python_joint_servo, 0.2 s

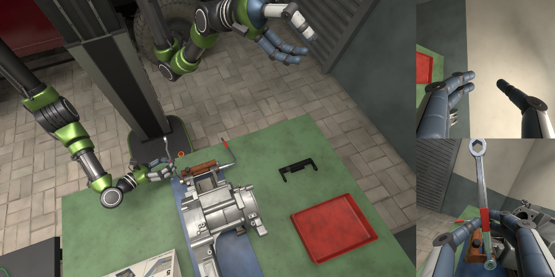R joints -13 18 52 71 -103 -50, 485 114 959, 6 99 10, 87 -10 48, 11, tips 0 -15 145, 12 13 146, -12 13 146. L joints 30 5 143 22 -27 150, 538 457 1412, 87 48 -10, 21 -17 96, 38, tips 0 28 145, 12 -27 146, -12 -27 146. Torso joints 724. Base. Camera 780 191 1682, -43 12 -90, 36 93 -5
right.servo_j([-0.228, 0.317, 0.915, 1.232, -1.790, -0.873])
right.gripper.move(0.011)
right.move_thumb(0.000, -0.015, 0.145)
right.move_index(0.012, 0.013, 0.146)
right.move_middle(-0.012, 0.013, 0.146)
left.servo_j([0.516, 0.090, 2.502, 0.384, -0.470, 2.610])
left.gripper.move(0.038)
left.move_thumb(0.000, 0.028, 0.145)
left.move_index(0.012, -0.027, 0.146)
left.move_middle(-0.012, -0.027, 0.146)
torso.move(0.724)
base.move(0.000, 0.000, 0.000)

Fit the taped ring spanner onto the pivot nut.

right.servo_j([-0.232, 0.261, 1.047, 1.250, -1.811, -0.798])
right.gripper.move(0.016)
right.move_thumb(0.000, -0.018, 0.145)
right.move_index(0.012, 0.016, 0.146)
right.move_middle(-0.012, 0.016, 0.146)
left.servo_j([0.469, -0.035, 2.479, 0.365, -0.483, 2.611])
left.move_thumb(0.000, 0.027, 0.145)
left.move_index(0.012, -0.027, 0.147)
left.move_middle(-0.012, -0.028, 0.146)
